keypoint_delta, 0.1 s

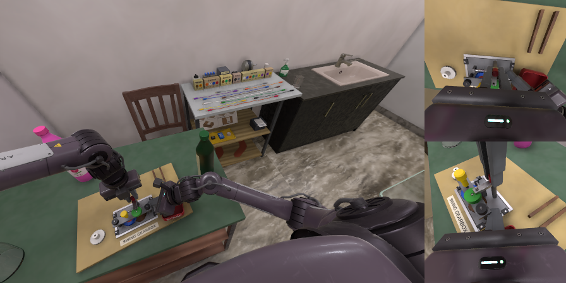R -237 630 255, -79 61 3, 3 -1 100, 0. L -295 581 259, 0 100 0, 88 0 47, 15. Base. Camera 665, 0 73 68, 100 0 0

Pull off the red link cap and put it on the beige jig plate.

R500512499505508498505508498 L499499500493499497506499504 B500500500
